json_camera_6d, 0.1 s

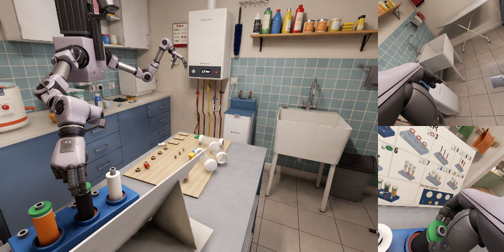R -303 167 547, -1 95 33, 33 31 -89, 37, tips 15 21 124, 23 72 125, 5 73 125, -12 43 55, -28 40 51. L -87 -507 1668, -1 94 33, -100 -1 0, 96, tips 15 12 123, 26 -105 124, 5 -106 125, -16 -106 122, -40 -102 103. Base. Camera 496, 1 -94 -33
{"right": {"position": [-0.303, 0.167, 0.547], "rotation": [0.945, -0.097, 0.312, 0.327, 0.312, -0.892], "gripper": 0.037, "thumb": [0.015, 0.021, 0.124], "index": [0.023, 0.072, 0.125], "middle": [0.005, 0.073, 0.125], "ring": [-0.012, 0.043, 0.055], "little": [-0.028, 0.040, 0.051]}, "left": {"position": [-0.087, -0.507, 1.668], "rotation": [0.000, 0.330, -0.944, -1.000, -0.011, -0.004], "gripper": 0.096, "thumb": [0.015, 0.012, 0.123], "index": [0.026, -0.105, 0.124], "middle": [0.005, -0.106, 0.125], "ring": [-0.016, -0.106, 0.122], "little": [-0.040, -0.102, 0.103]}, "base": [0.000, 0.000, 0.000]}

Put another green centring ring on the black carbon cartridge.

{"right": {"position": [-0.303, 0.168, 0.547], "rotation": [0.945, -0.096, 0.312, 0.327, 0.312, -0.892], "gripper": 0.041, "thumb": [0.015, 0.018, 0.124], "index": [0.023, 0.074, 0.125], "middle": [0.005, 0.075, 0.125], "ring": [-0.012, 0.042, 0.056], "little": [-0.027, 0.039, 0.051]}, "left": {"position": [-0.087, -0.507, 1.668], "rotation": [0.000, 0.330, -0.944, -1.000, -0.011, -0.004], "gripper": 0.096, "thumb": [0.015, 0.012, 0.123], "index": [0.026, -0.105, 0.124], "middle": [0.005, -0.106, 0.125], "ring": [-0.016, -0.106, 0.122], "little": [-0.040, -0.102, 0.103]}, "base": [0.000, 0.000, 0.000]}
